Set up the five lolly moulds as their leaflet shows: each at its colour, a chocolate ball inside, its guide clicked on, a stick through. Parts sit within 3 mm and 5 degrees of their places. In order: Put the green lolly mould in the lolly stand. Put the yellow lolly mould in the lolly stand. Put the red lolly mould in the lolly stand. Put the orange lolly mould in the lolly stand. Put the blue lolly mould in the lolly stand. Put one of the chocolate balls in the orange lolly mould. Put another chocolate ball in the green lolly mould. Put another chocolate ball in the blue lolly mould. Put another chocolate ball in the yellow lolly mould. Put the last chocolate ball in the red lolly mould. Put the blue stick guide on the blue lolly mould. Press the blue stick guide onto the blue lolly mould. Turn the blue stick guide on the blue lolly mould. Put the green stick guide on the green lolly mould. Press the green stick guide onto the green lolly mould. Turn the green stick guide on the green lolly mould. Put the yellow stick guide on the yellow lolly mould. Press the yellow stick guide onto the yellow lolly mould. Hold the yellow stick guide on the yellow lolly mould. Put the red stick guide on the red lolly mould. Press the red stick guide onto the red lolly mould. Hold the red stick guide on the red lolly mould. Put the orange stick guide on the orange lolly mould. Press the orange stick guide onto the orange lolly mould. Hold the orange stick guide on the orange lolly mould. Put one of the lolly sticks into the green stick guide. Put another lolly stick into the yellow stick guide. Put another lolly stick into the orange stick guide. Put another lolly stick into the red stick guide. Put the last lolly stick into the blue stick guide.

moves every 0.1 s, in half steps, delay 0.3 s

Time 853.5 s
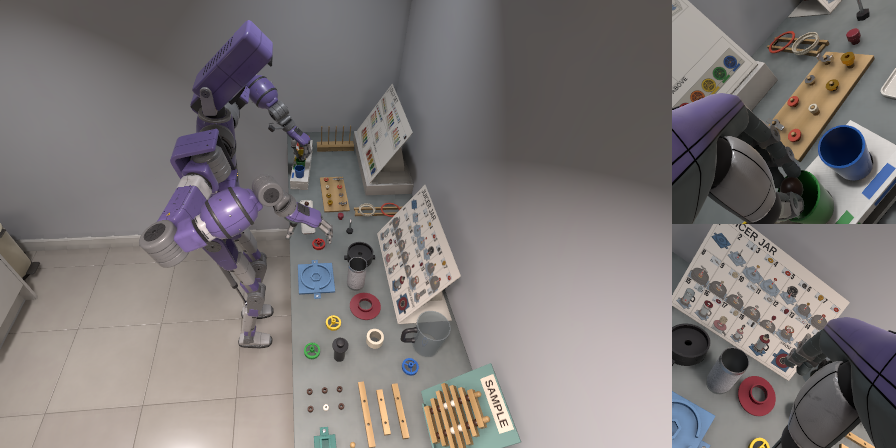C546 R490719447500600500600500509096t515488623i521606624m504606625r487607622e402693413 L473774618500600500406500534012t515468624i524441626m506441625r490458559e398686664

Lt501497499i500502499m500501500
Lt500499500i500501500m500501500
Lt500501500i500499500m500499500
Lt500502500i500498500m500498500
Lt500502500i500497500m500497500
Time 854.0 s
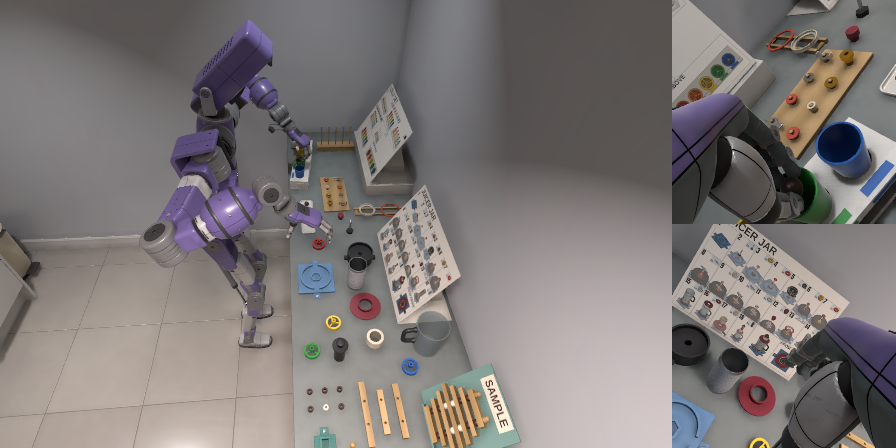C546 R490719447500600500600500509096t515488623i521606624m504606625r487607622e402693413 L473775618500600500406500534012t515468624i524441626m506441625r490458559e398687664

Lt500503500i500497500m500497500
Lt500506500i500492500m500493500r500501503
Lt500504500r500501505
Lr500501505
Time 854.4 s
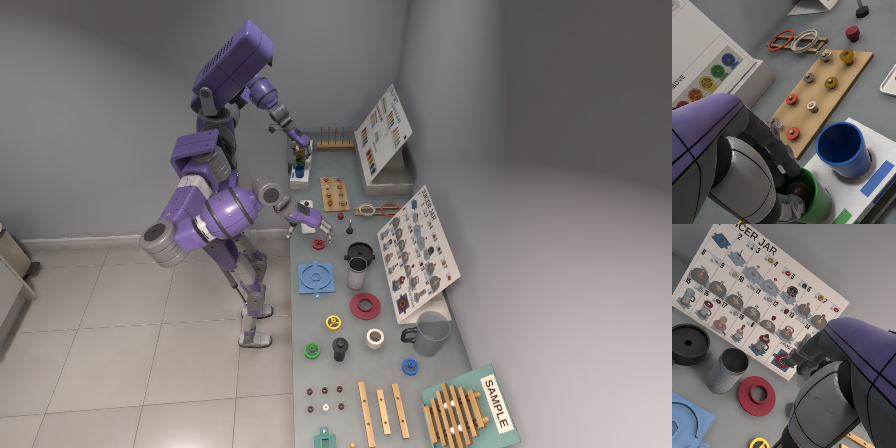C546 R490719447500600500600500509096t515488623i521606624m504606625r487607622e402693413 L473775618500600500406500534017t515471625i524439626m506439625r490458559e398687664

Lm500498500
Lr500500502
hold
L502492498
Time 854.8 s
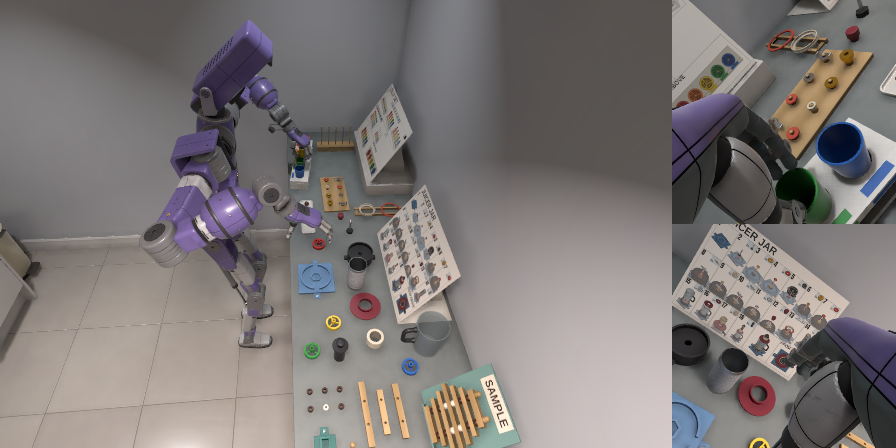C546 R490719447500600500600500509096t515488623i521606624m504606625r487607622e402693413 L473775618500600500406500534028t514475625i524431626m506432625r490460564e398687664

L505474494
L516464480
L533472453
L547490428
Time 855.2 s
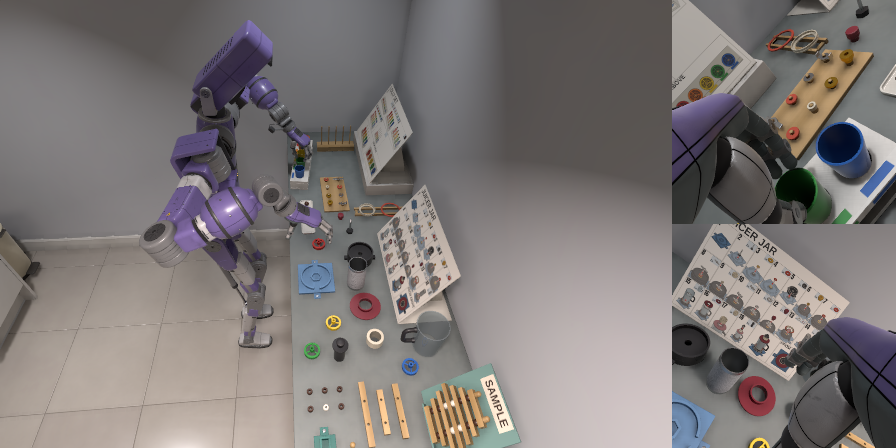C546 R490719447500600500600500509096t515488623i521606624m504606625r487607622e402693413 L473774618500600500406500534029t514475625i524431626m506431625r490460566e398687664

L553506415
L547518408e594576489
L536526405
L524530400
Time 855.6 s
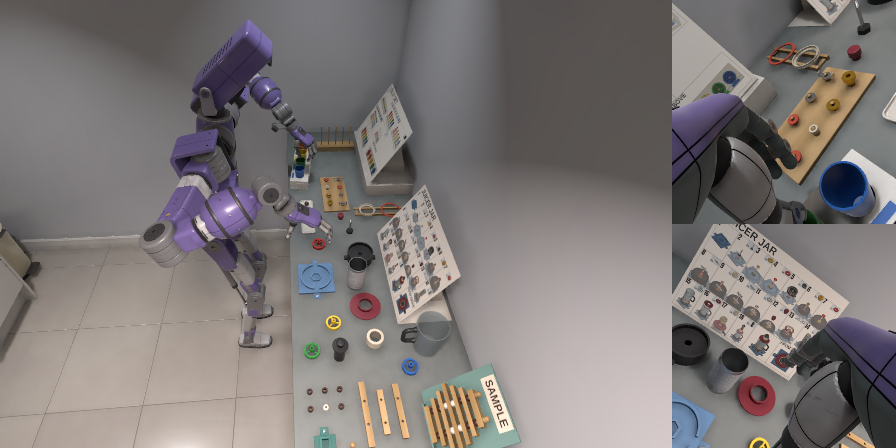C546 R490719447500600500600500509096t515488623i521606624m504606625r487607622e402693413 L479769609500600500406500534029t514475625i524431626m506431625r490460566e404692664

L510534401
L503530396
L494526397
L488518398e567568438
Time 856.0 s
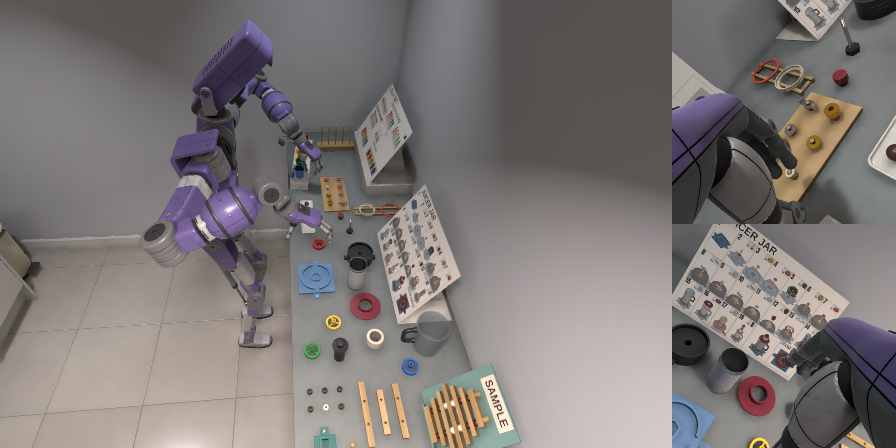C546 R490719447500600500600500509096t515488623i521606624m504606625r487607622e402693413 L486774590500600500406500534029t514475625i524431626m506431625r490460566e422708660

L482514396
L485512406
L486516422
L488522440
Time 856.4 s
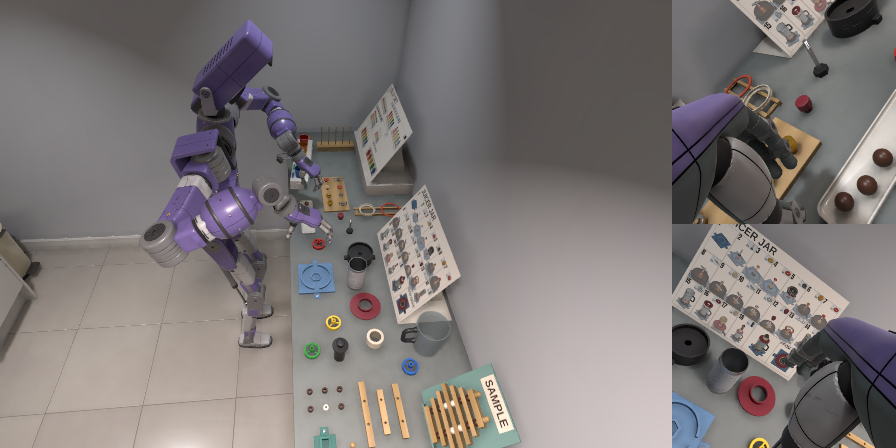C546 R490719447500600500600500509096t515488623i521606624m504606625r487607622e402693413 L485779569500600500406500533029t514475625i524431626m506431625r490460566e437724649

L494528463
L496526481
L497516494
hold
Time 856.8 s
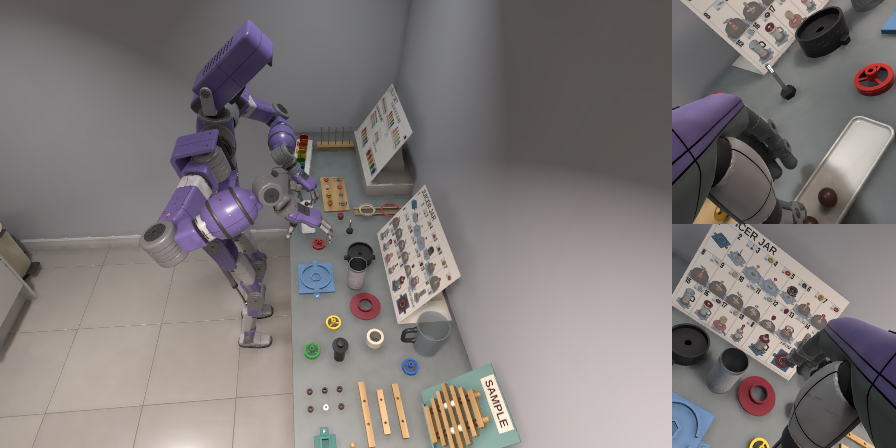C546 R490719447500600500600500509096t515488623i521606624m504606625r487607622e402693413 L482782552500600500406500533029t514475625i524431626m506431625r490460566e445735636

L500500500
hold
L500506500
L502522500
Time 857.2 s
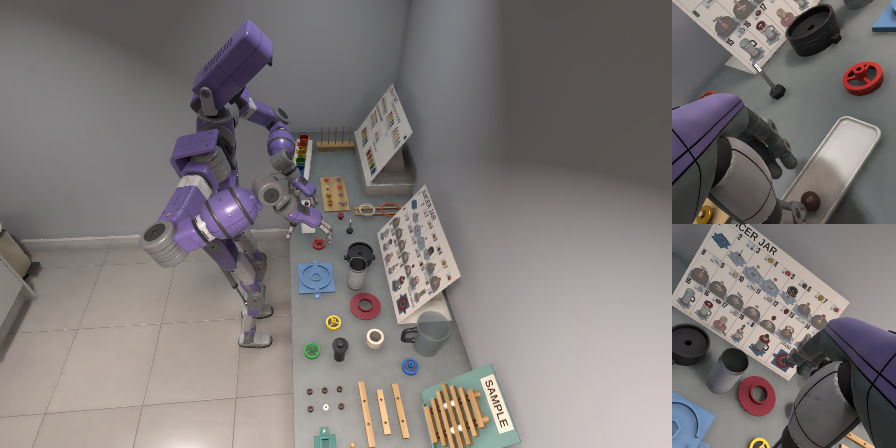C546 R490719447500600500600500509096t515488623i521606624m504606625r487607622e402693413 L482786550500600500406500533029t514475625i524431626m506431625r490460566e445737633

L502536500e496506498
L502542500
L500534500
L498528500
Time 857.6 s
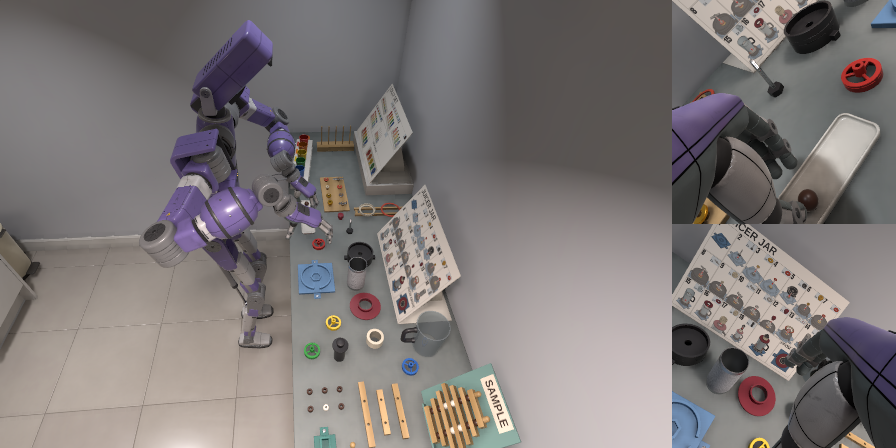C546 R490719447500600500600500509096t515488623i521606624m504606625r487607622e402693413 L482789550500600500406500534029t514475625i524431626m506431625r490460566e445738633

L500516500
L500508500
hold
hold
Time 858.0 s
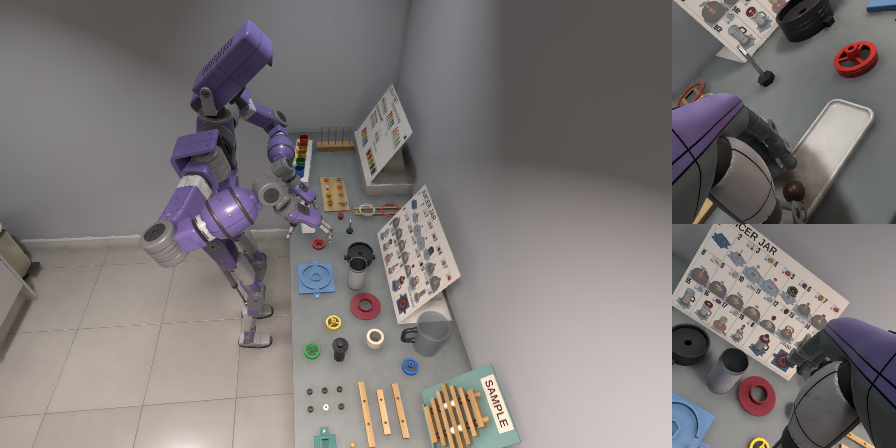C546 R490719447500600500600500509096t515488623i521606624m504606625r487607622e402693413 L482795550500600500406500534029t514475625i524431626m506431625r490460566e443740633

hold
Lt501494500i500506500m500505500
hold
Lt500494500i500506500m500505500
Lt500495500i500506500m500505500
Lt500495500i500506500m500505500
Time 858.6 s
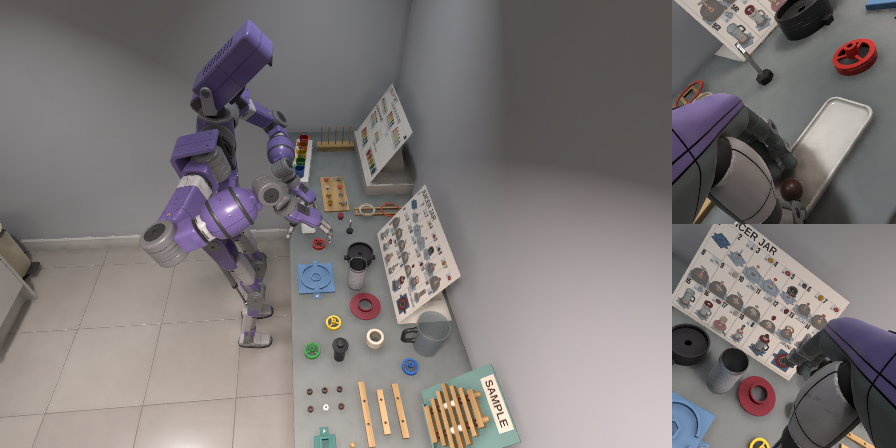C546 R490719447500600500600500509096t515488623i521606624m504606625r487607622e402693413 L482796550500600500406500534027t515474625i524432626m506432625r490460566e443740632

Lt500495500i499507500m500505500
Lt500497499i499503499m500501499
Lt501493497i499503498m500502498r500500498
L500498500r500500497
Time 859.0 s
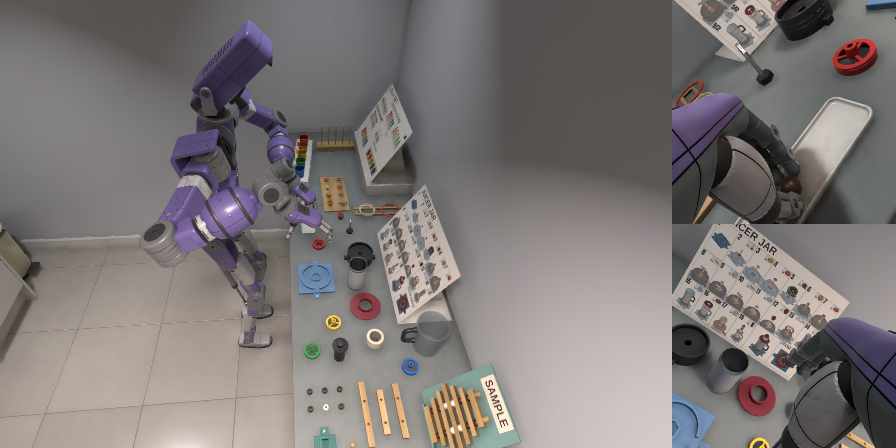C546 R490719447500600500600500509096t515488623i521606624m504606625r487607622e402693413 L482796550500600500406500534014t515468625i524440626m506439626r490460566e443740632

L500492500t501491498i499505499m500504499r500500497
L500482500t501492499r500500497
L500474500
L500474500r500499498
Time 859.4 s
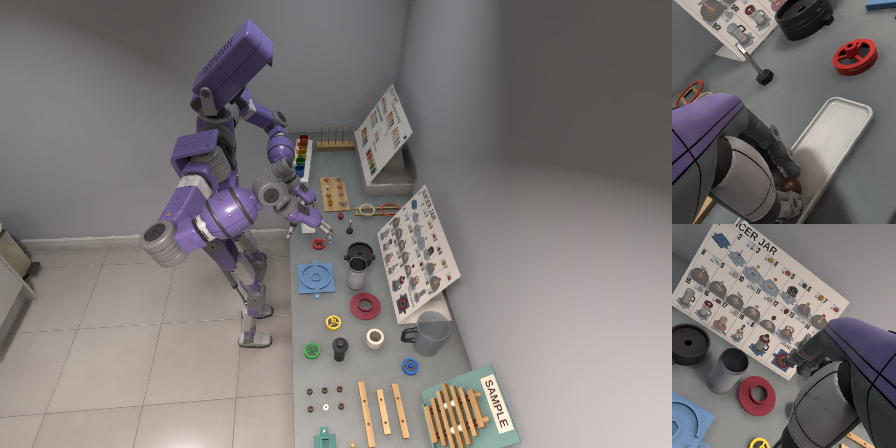C546 R490719447500600500600500509096t515488623i521606624m504606625r487607622e402693413 L482796550500600500406500534012t515467624i524441626m506439625r490459564e443740632

hold
hold
hold
L501476506500504500500m500503499r500500499
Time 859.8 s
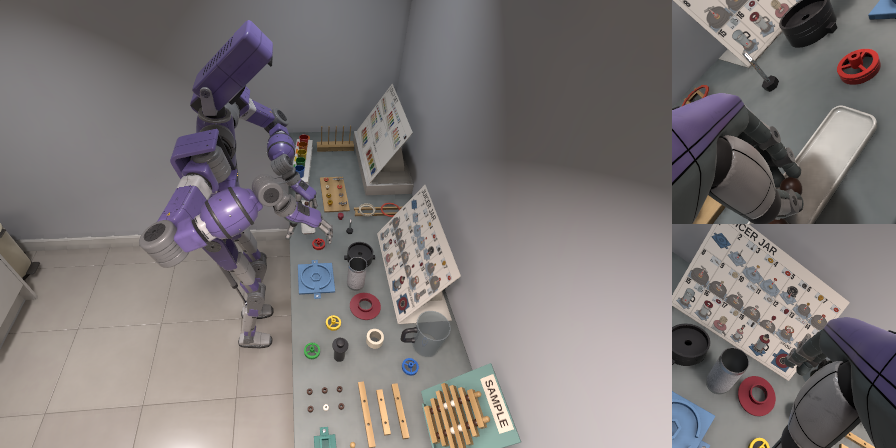C546 R490719447500600500600500509096t515488623i521606624m504606625r487607622e402693413 L482791550500600500406500533011t515467625i524441626m506440625r490459561e444739633

L502454520500508500500
L505452551500512500500e492444556
L504468579500516500500e468428575
L502480599500516500500e445418585
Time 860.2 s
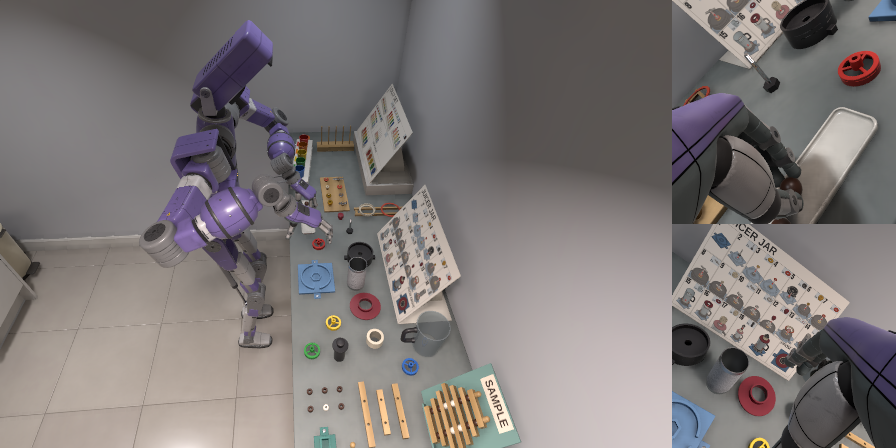C546 R490719447500600500600500509096t515488623i521606624m504606625r487607622e402693413 L482789550500600500406500534011t515467625i524441626m506440625r490459560e444738634

L497484604500516500500
L489484603500516502500
L486476603500516502500
L478468598500516500500
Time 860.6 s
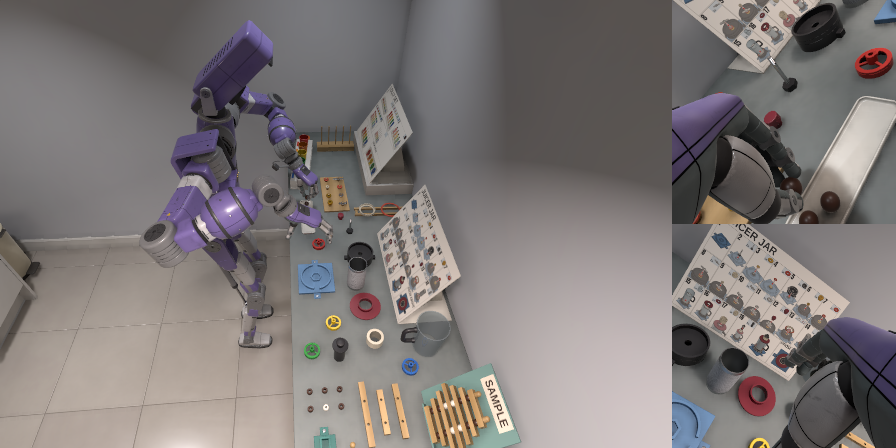C546 R490719447500600500600500509096t515488623i521606624m504606625r487607622e402693413 L483782564501600500410501544011t515467625i524441626m506440625r490459559e439725647

L472462594500516500500
L468464579500514500500
L471470567500512500500
L475488552500510500500
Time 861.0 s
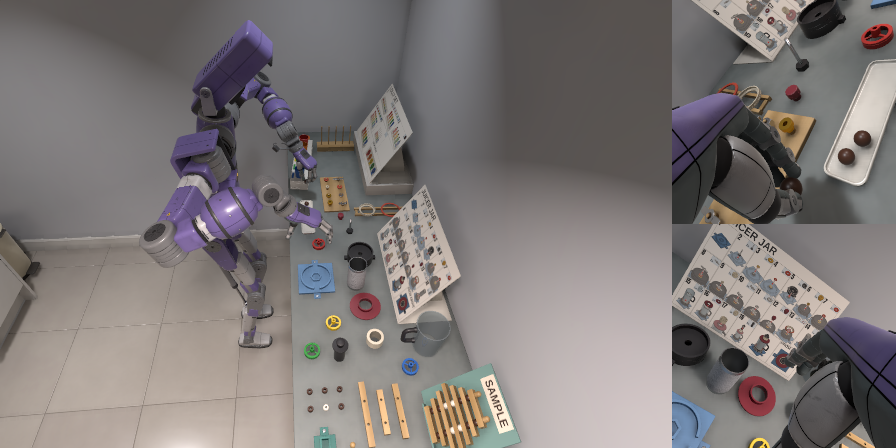C546 R490719447500600500600500509096t515488623i521606624m504606625r487607622e402693413 L480777585500600500416500554011t515467625i524441626m506440625r490459559e422707660

L480504538500508500500
L486518523500506502500
L493522511500504502500
L498518504
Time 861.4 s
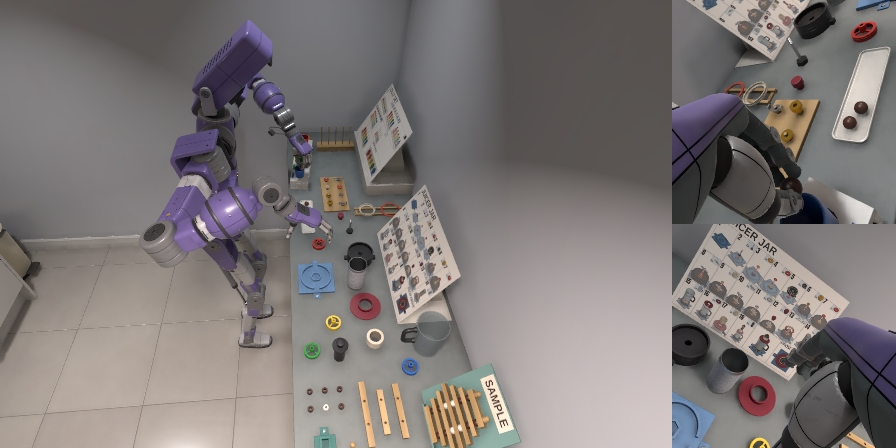C546 R490719447500600500600500509096t515488623i521606624m504606625r487607622e402693413 L474771599501600500421501561011t515467625i524441626m506440625r490459559e407694664

hold
hold
hold
Lt501496499i500502499m500501500
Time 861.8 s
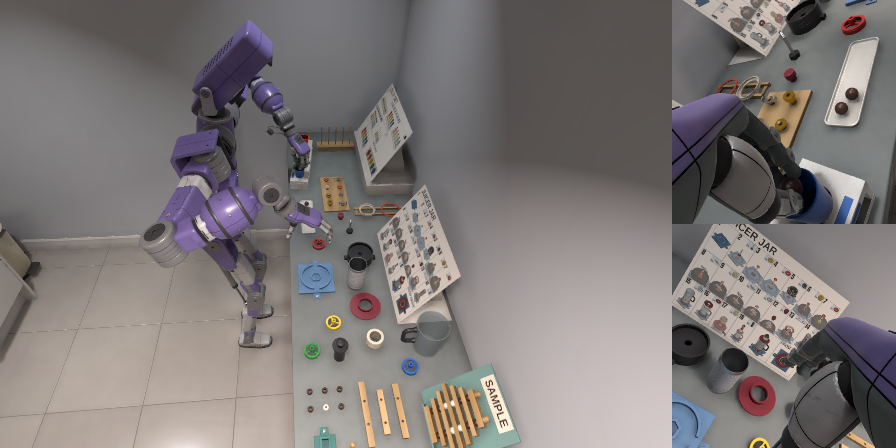C546 R490719447500600500600500509096t515488623i521606624m504606625r487607622e402693413 L472775603500600499423500564011t515467625i524441626m506440625r490459559e405694664

Lt500499500i500501500m500501500
Lt500501500i500499500m500499500
Lt500502500i500498500m500498500
Lt500502500i500497500m500497500
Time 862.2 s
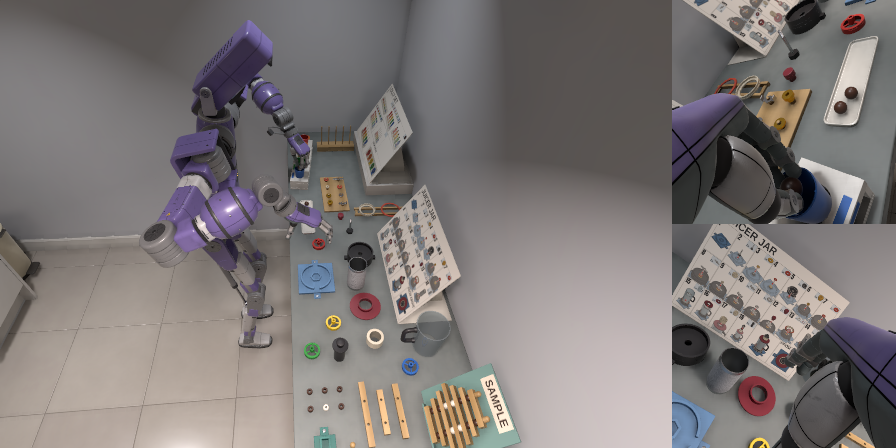C546 R490719447500600500600500509096t515488623i521606624m504606625r487607622e402693413 L472775603500600500423500564011t515467625i524441626m506440626r490459559e405694664

Lt500505500i499493500m500495500r500501502
Lt500507499i499491499m500492499r500501504
Lm500495499r500501505
Li500497500m500498500r500500504
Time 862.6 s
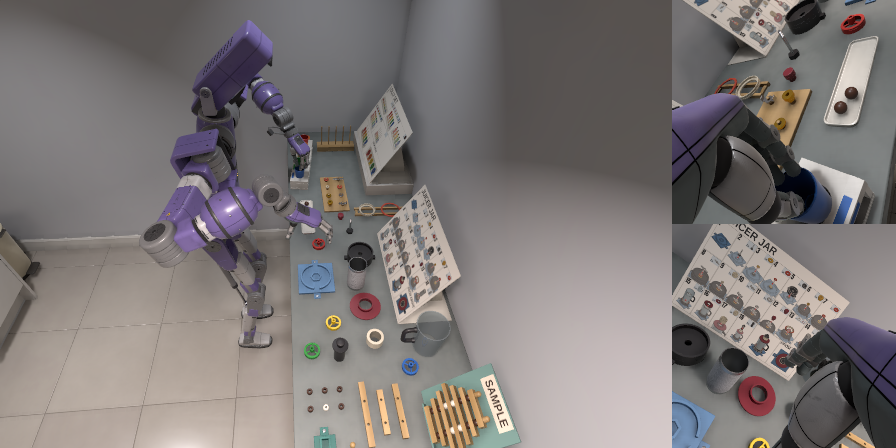C546 R490719447500600500600500509096t515488623i521606624m504606625r487607622e402693413 L472775603500600500423500563016t515469625i524438626m506437626r490459559e405694664

hold
L502490496
L507472493500496500500r500500501
L520468478500488500500
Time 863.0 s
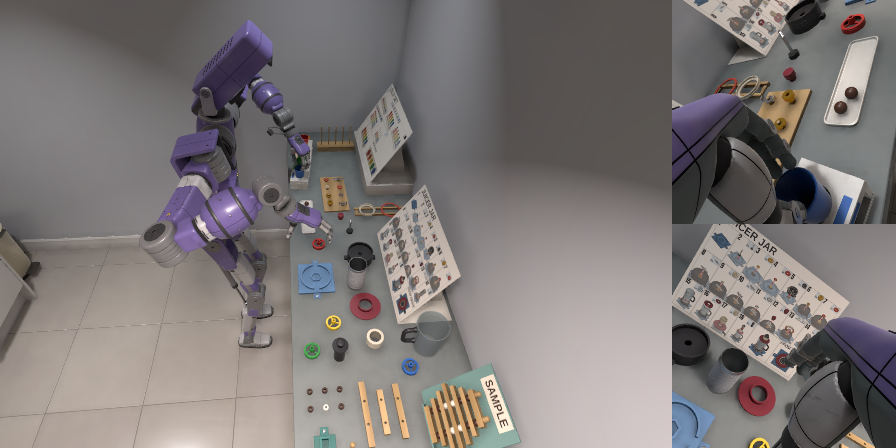C546 R490719447500600500600500509096t515488623i521606624m504606625r487607622e402693413 L472775603500600500423500563029t514475624i523431626m506431625r490460565e405694664

L541484454500482500500
L553506431500478500500
L557520417500474500500
L541530414502472500500e602578466
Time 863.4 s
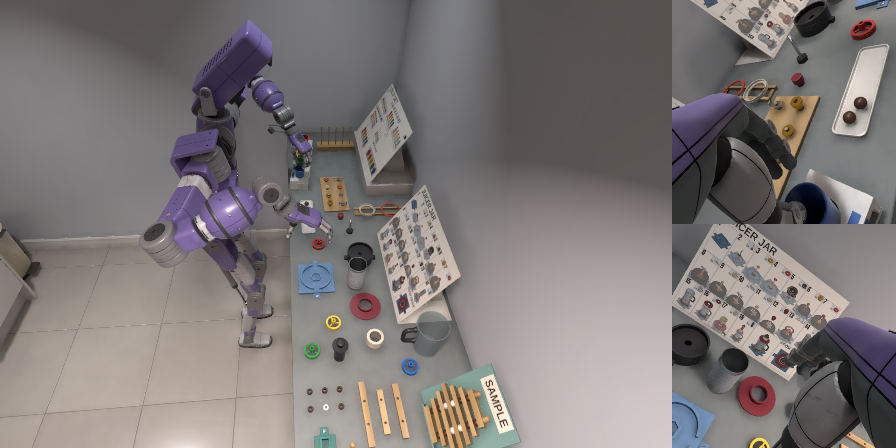C546 R490719447500600500600500509096t515488623i521606624m504606625r487607622e402693413 L475770600500600500420500559029t514476624i523431626m506431625r490460566e406694664

L524536406500470498500e597584454
L504536404500470498500
L490530402500472500500
L483522410500474500500
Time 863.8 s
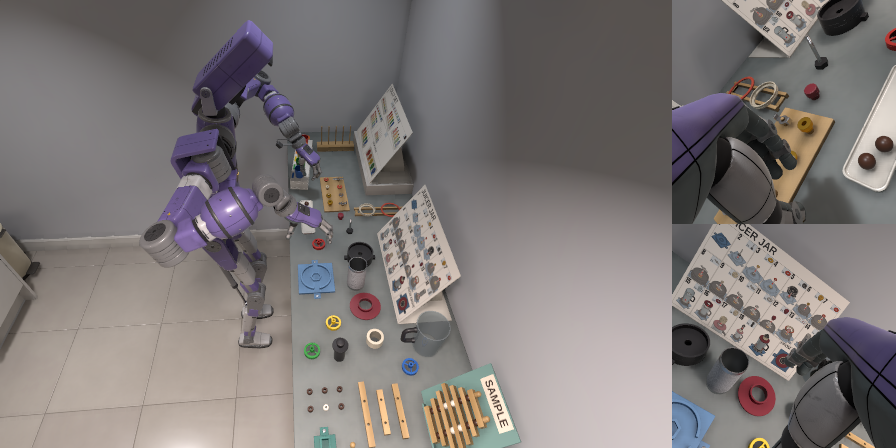C546 R490719447500600500600500509096t515488623i521606624m504606625r487607622e402693413 L485775583499600500410499544029t514476624i523431626m506431625r490460566e424708660

L483520426500478500500
L485524446500482500500
L491530471502486500500
L495528487502490500500
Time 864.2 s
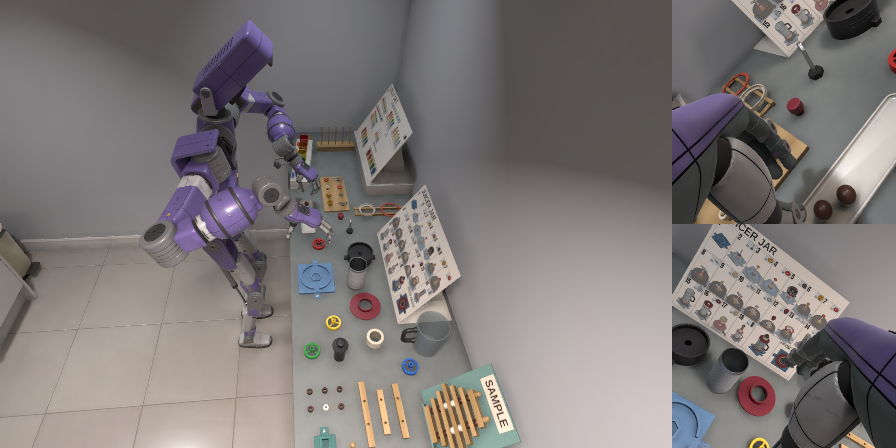C546 R490719447500600500600500509096t515488623i521606624m504606625r487607622e402693413 L483780564500600500403500526029t514476624i523431626m506431625r490460566e440725647

hold
hold
hold
L500516502
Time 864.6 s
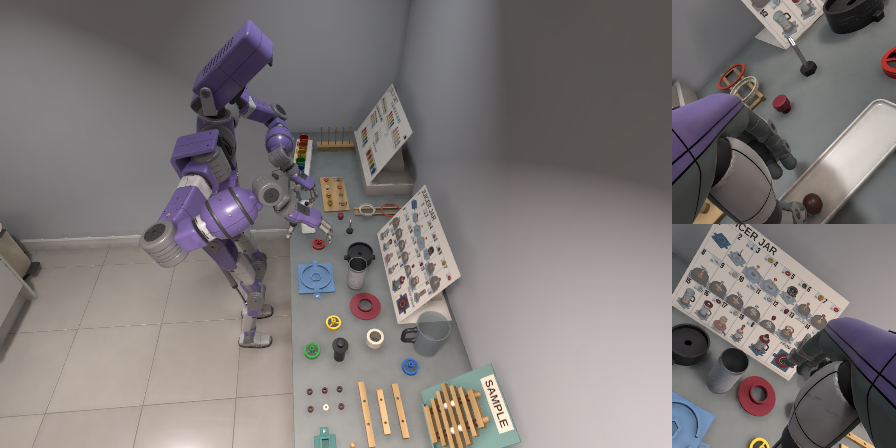C546 R490719447500600500600500509096t515488623i521606624m504606625r487607622e402693413 L481786558500600500401500516029t514476624i523431626m506431625r490460566e443735638

L498532502e494504501
L498542502e492506499
L498538500
L498532500
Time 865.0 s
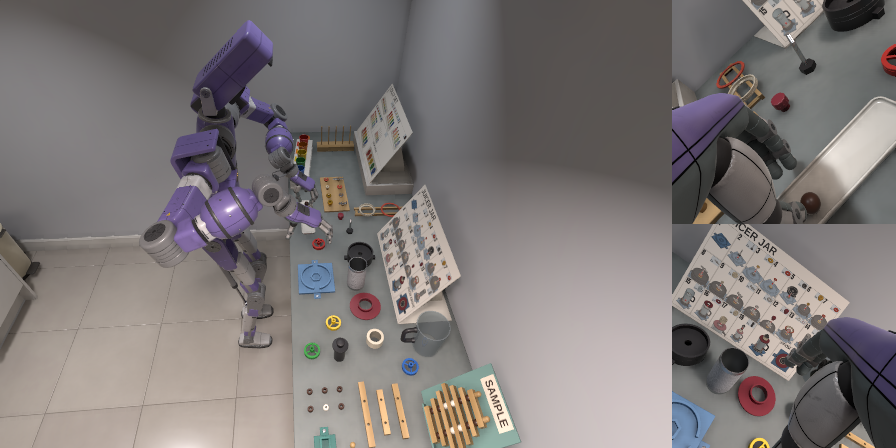C546 R490719447500600500600500509096t515488623i521606624m504606625r487607622e402693413 L481788558500600500401500517029t514476624i523431626m506431625r490460566e442736637

L500522500
L502510500
hold
hold
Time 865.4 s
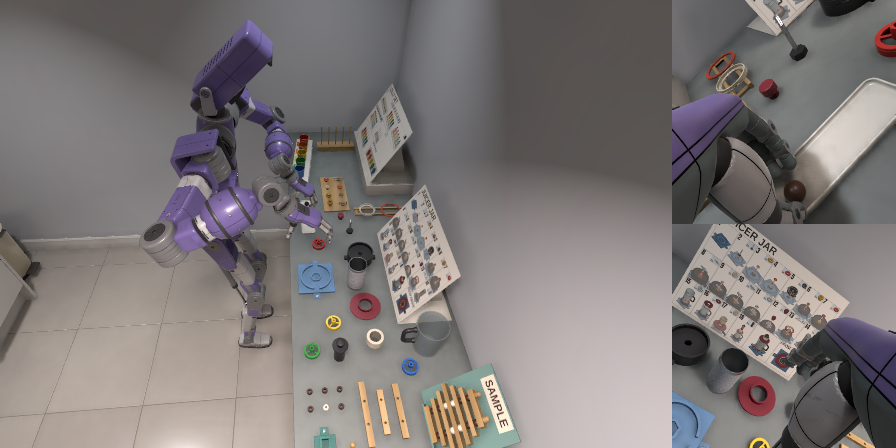C546 R490719447500600500600500509096t515488623i521606624m504606625r487607622e402693413 L481795558500600500401500517029t514476624i523431626m506431625r490460566e441737637

L500500500
Lt501498500i500505499m500503500
Lt501496500i500507499m500505500
Lt500496500i500506500m500505500
Lt500496500i500504500m500505500
Lt500497500i500504500m500505500
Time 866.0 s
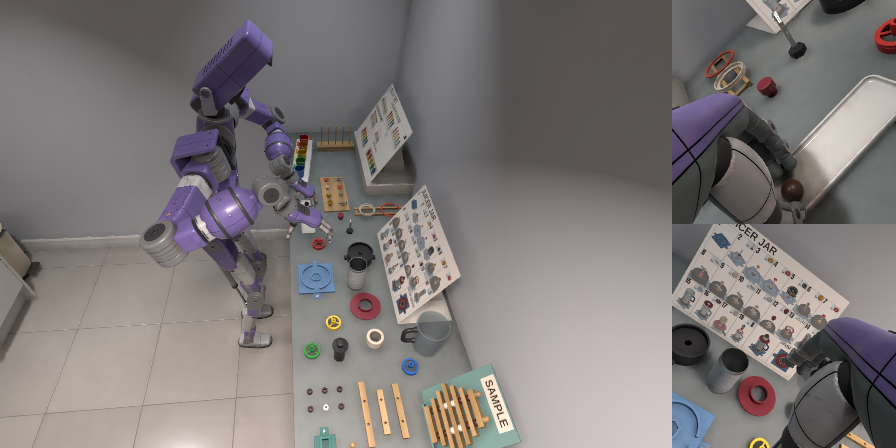C546 R490719447500600500600500509096t515488623i521606624m504606625r487607622e402693413 L481796558500600500401500517028t515475624i523432626m506432625r490460566e441738637

Lt500496500i500505500m500505500
Lt500496500i500505500m500505500
Lt500501500i500503500m500505500
Lt500498499m500501499
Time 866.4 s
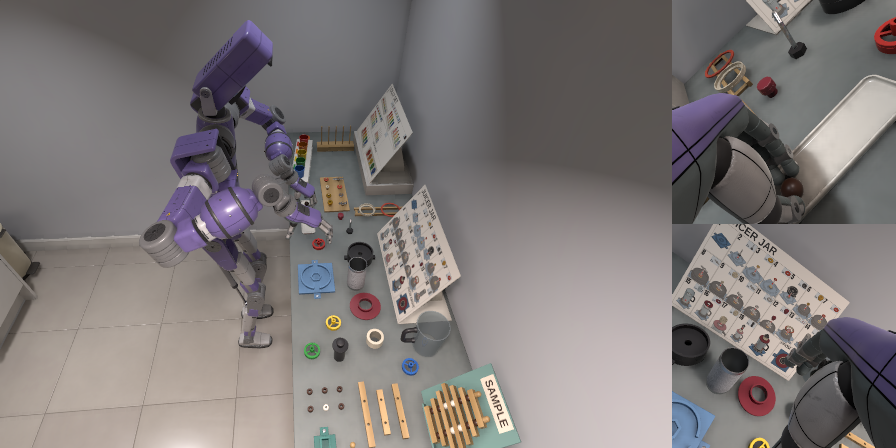C546 R490719447500600500600500509096t515488623i521606624m504606625r487607622e402693413 L481796558500600500401500517016t515470624i523439625m506439625r490460566e441738637

Lt501493498i499502499m500501498r500500498
Lr500500497
L500494500t500493499i500503499m500502499r500500497
L500486500r500500497
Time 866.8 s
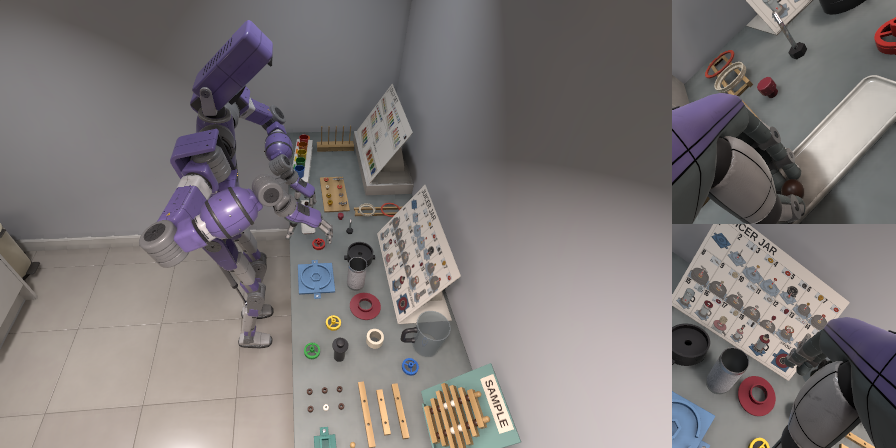C546 R490719447500600500600500509096t515488623i521606624m504606625r487607622e402693413 L481796558500600500401500517013t515471624i524443626m506443626r490460566e441738637

L500476500t500495499r500500497
L500474500m500503499
L500482500t500498500i499502500m500502500r500499498
L500494500t500499500
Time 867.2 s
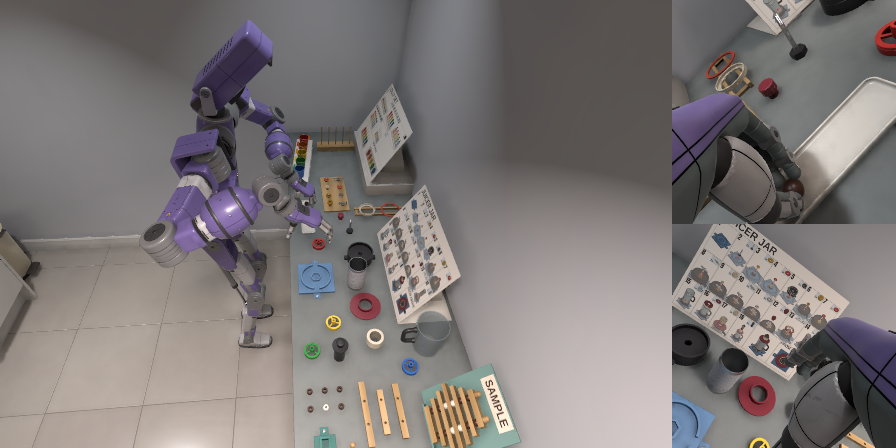C546 R490719447500600500600500509096t515488623i521606624m504606625r487607622e402693413 L481794558500600500401500517009t515467624i524443625m507442625r490460562e441737637

Lt500500501i500503500m500502501r500501506
Lt500499501i501504500m500503501
Lt500498501m500504501
Lt500496500m500503500
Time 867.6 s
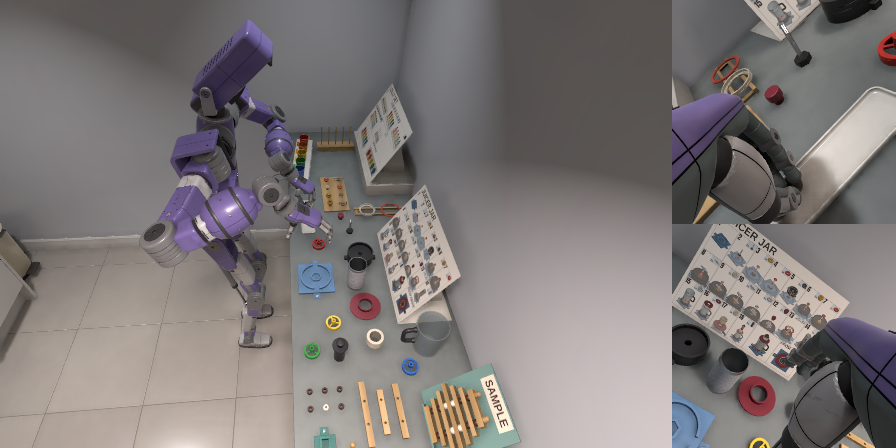C546 R490719447500600500600500509096t515488623i521606624m504606625r487607622e402693413 L481791558500600500401500517002t515463623i523446625m506445624r490459559e441737637

Lt500495500
Lt500499499m500501499
L500498500t500497499i499501500m500502499
L500490500t500502500i500497501m500497500
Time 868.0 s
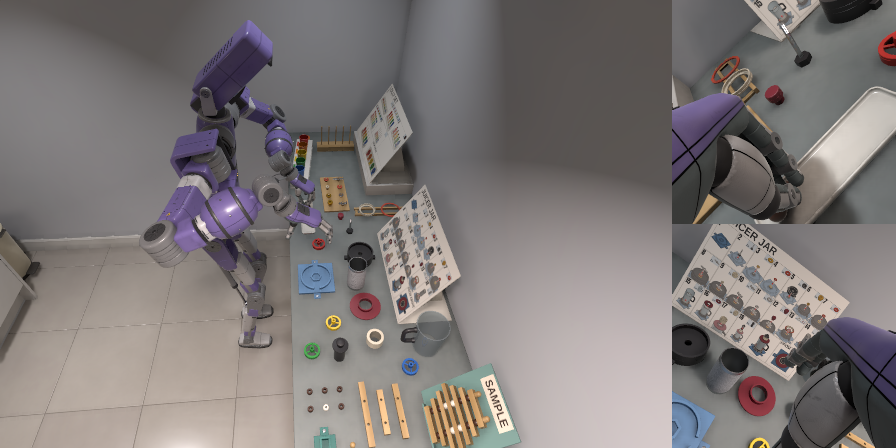C546 R490719447500600500600500509096t515488623i521606624m504606625r487607622e402693413 L481791558500600500401500517000t515461624i524450625m506449626r490460566e441737637

L500480500t500509500i501492500m500489500
L498476500t500514500i500485500m500484500
L498476500t500513500i500485500m500486500
hold
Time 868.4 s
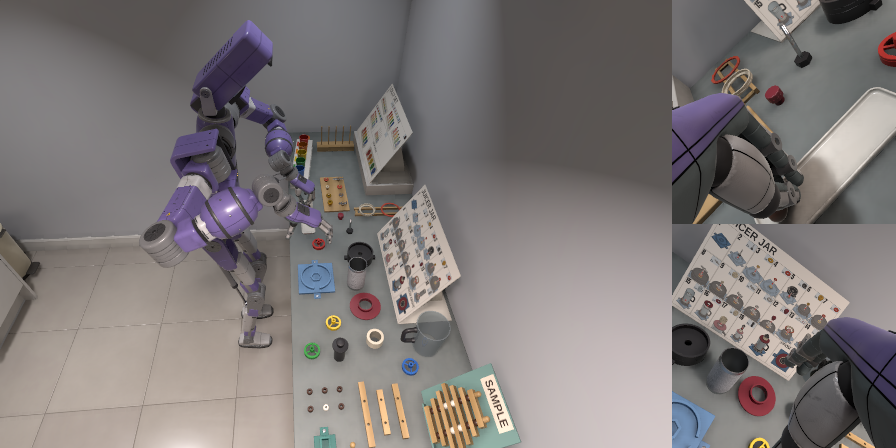C546 R490719447500600500600500509096t515488623i521606624m504606625r487607622e402693413 L481790558500600500401500517000t515460624i524449626m507449625r490460566e441736637

L500494500
hold
hold
L515504510500484500500e506500497
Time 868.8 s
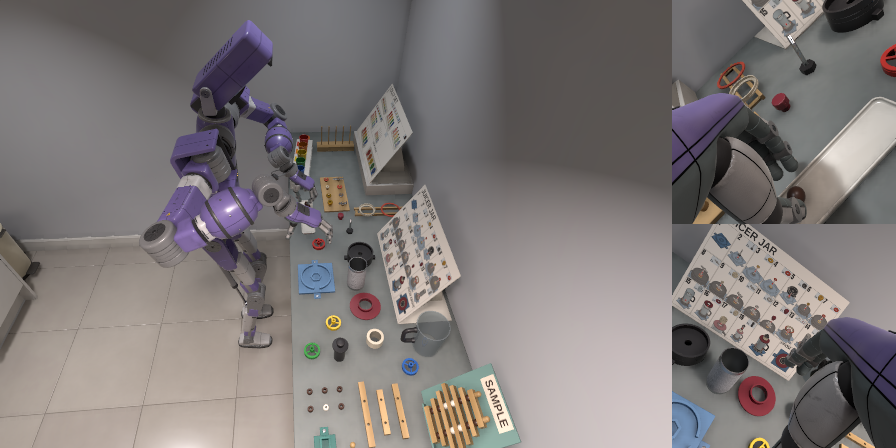C546 R490719447500600500600500509096t515488623i521606624m504606625r487607622e402693413 L480786558500600500401500517027t515474624i524433626m507432625r490460566e442735638

L528510519500472500500
L524518517500478500500
L509526507
L500534500
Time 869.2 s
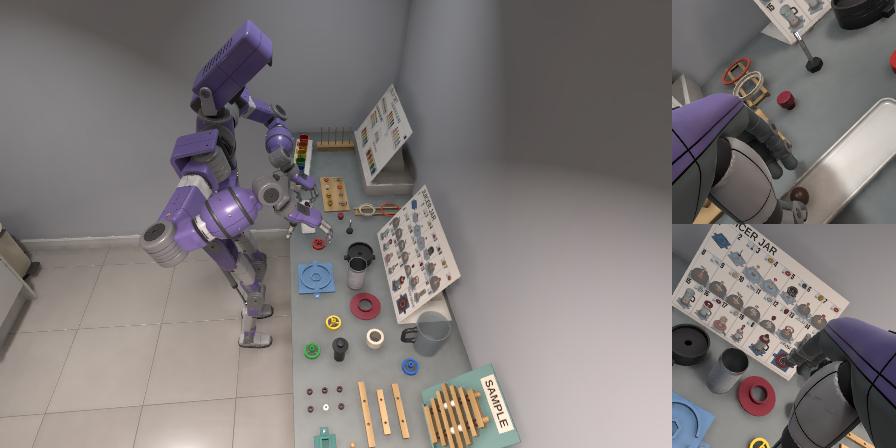C546 R490719447500600500600500509096t515488623i521606624m504606625r487607622e402693413 L482786560500600500400500510029t515476624i524432626m507432625r490460566e443735637

L498536500
L500532500
L500522500
hold
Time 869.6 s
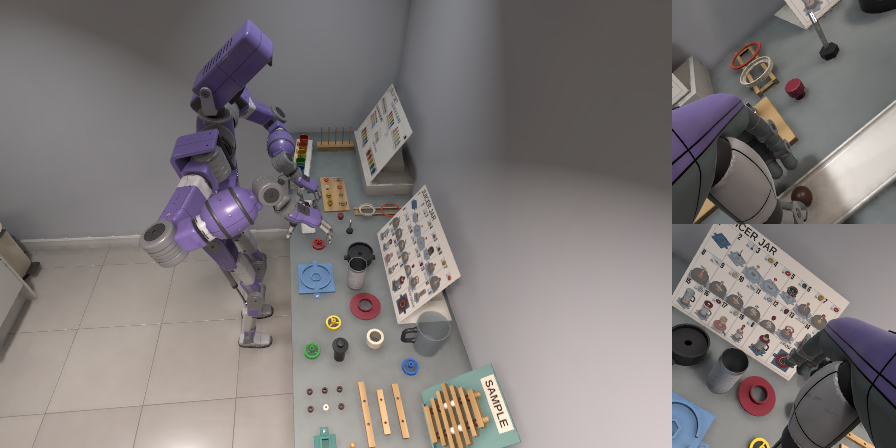C546 R490719447500600500600500509096t515488623i521606624m504606625r487607622e402693413 L484792561500600500400500503029t515476624i524432626m507432625r490460566e442737636

hold
hold
Lt500495500i500506500m500505500
L500502500
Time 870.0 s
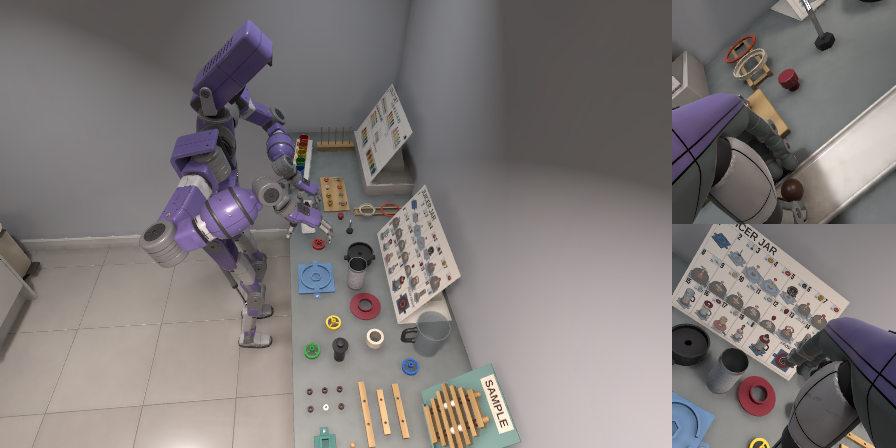C546 R490719447500600500600500509096t515488623i521606624m504606625r487607622e402693413 L484796561500600500400500503029t515476624i524432626m507432625r490460566e441739635

Lt500495500i500507499m500505500
Lt500496500i500507499m500505500
Lt500496500m500505500
Lt500496500i499504500m500505500
Lt500498500i499500500m500501500
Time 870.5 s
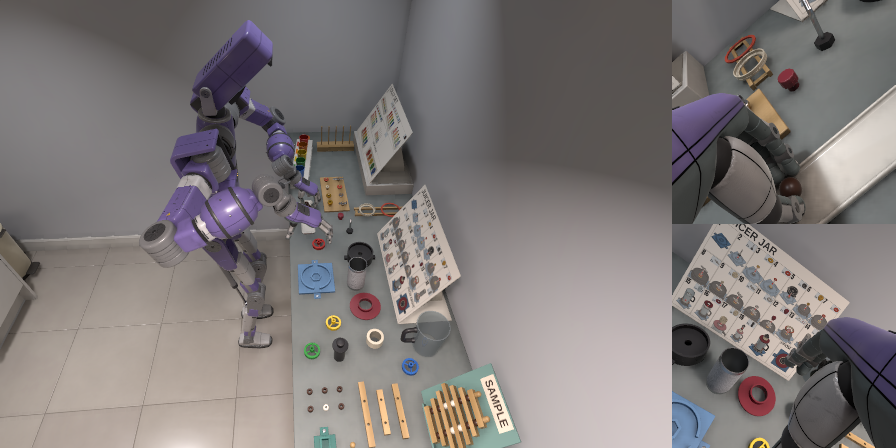C546 R490719447500600500600500509096t515488623i521606624m504606625r487607622e402693413 L484796561500600500400500503017t515470624i524439625m507437625r490460566e441739635

Lt500494498i499501499m499502498r500499498
L500496500r500500497
L500490500t500493498i500504499m500504499r500500497
L500480500r500500497
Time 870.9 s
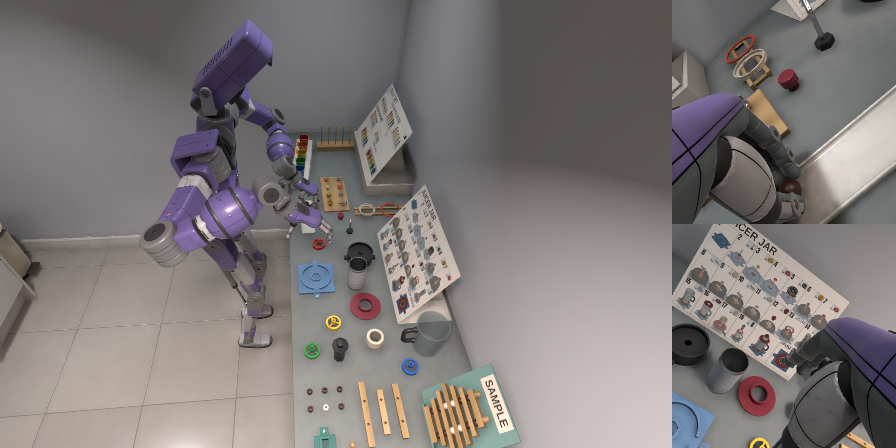C546 R490719447500600500600500509096t515488623i521606624m504606625r487607622e402693413 L484796561500600500400500503014t515469625i524441625m507440626r490460566e441739635

L500474500r500500497
L502476500r500499498
hold
L500496500r500499499
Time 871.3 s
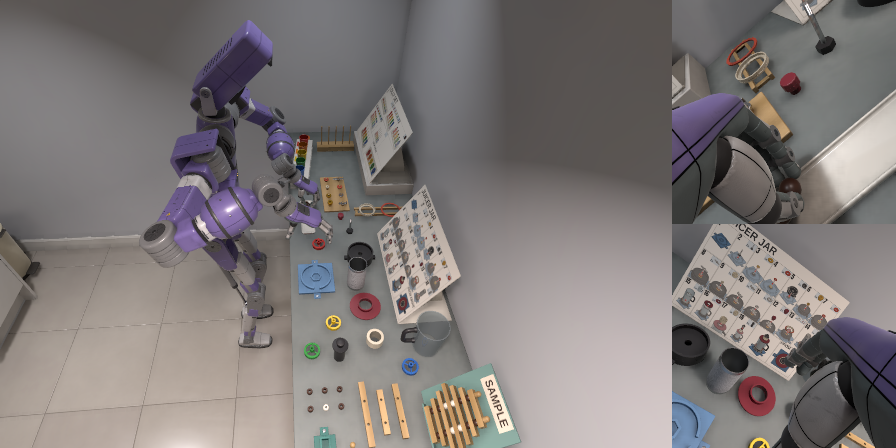C546 R490719447500600500600500509096t515488623i521606624m504606625r487607622e402693413 L484793561500600500400500503012t516468624i524442625m506440626r490460562e441738636

hold
L500500500
L502488502e508490505
L501464506500498500500e511482509
L505446527e503468526
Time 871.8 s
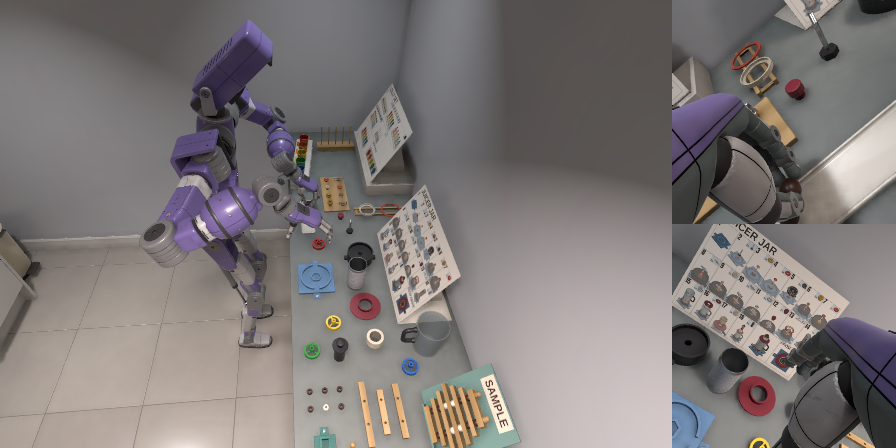C546 R490719447500600500600500509096t515488623i521606624m504606625r487607622e402693413 L484791561500600500400500503012t515468624i524442625m507440626r490459560e442738636

L512444556e485452549
L516460582e465440565
L516474598500498500500e449432571
L514482604e439430568
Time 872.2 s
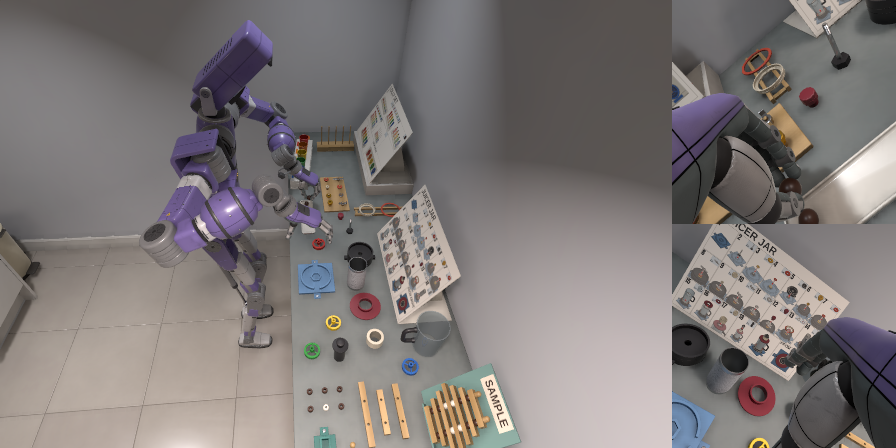C546 R490719447500600500600500509096t515488623i521606624m504606625r487607622e402693413 L485783564500600500400500502012t515468624i524442625m507440626r490459560e443734638

L511478606e433424562
L502474603
L494470602500498500500
L482472601
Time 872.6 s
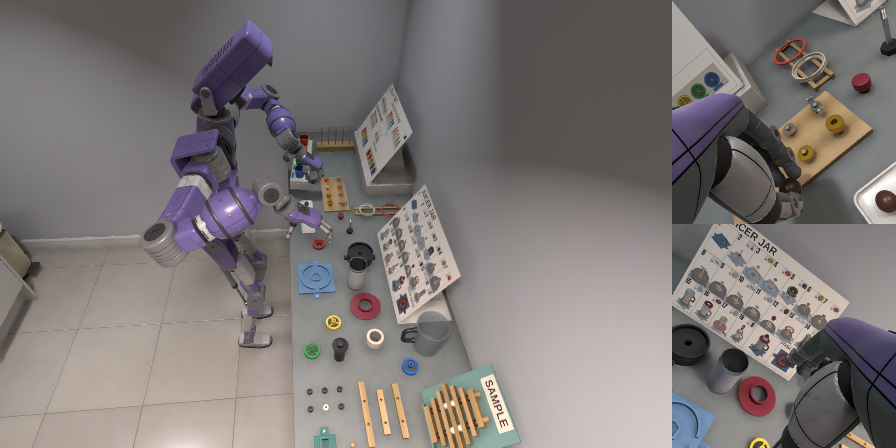C546 R490719447500600500600500509096t515488623i521606624m504606625r487607622e402693413 L489778584500600500400500502012t515468624i524442625m507440626r490459560e434721652

L474474600500498500500
L466476597
L458482596
L454490592500498500500
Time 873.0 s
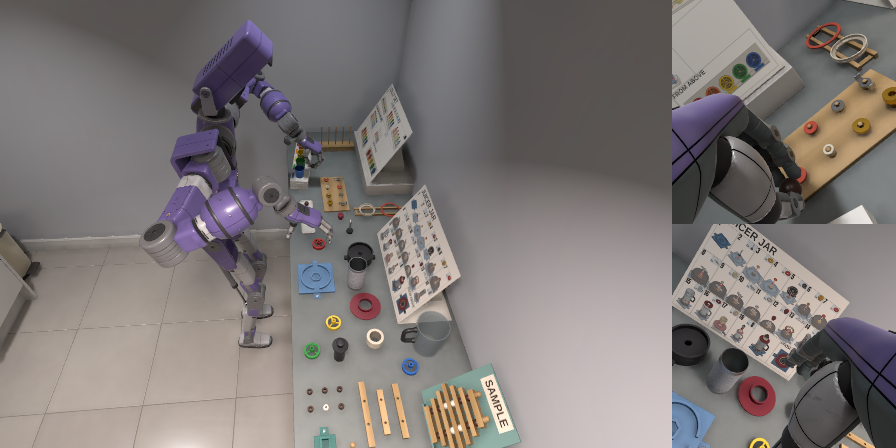C546 R490719447500600500600500509096t515488623i521606624m504606625r487607622e402693413 L487772605500600500400500501012t515468624i524442625m507440626r490459560e418705661

L458502578
L465512563m500505498r500500499
L473518546
L481524532
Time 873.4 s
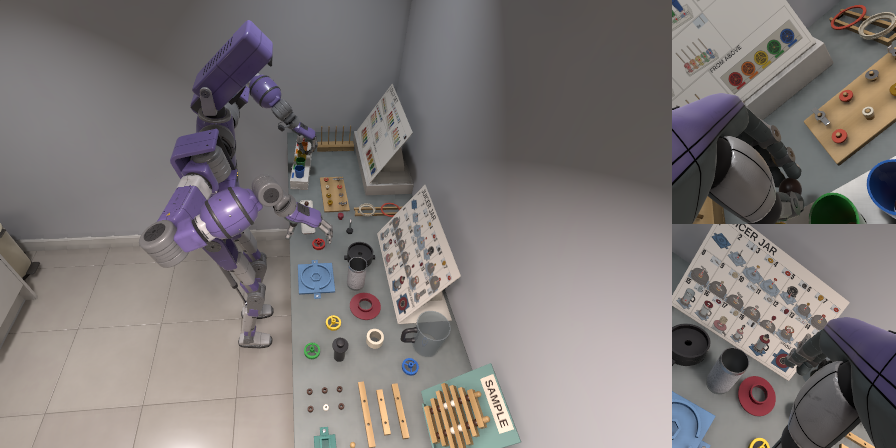C546 R490719447500600500600500509096t515488623i521606624m504606625r487607622e402693413 L479769624500600500400500500012t515468624i524442625m507440626r490459560e401689664

L490524517
L495520508
L498510500
hold
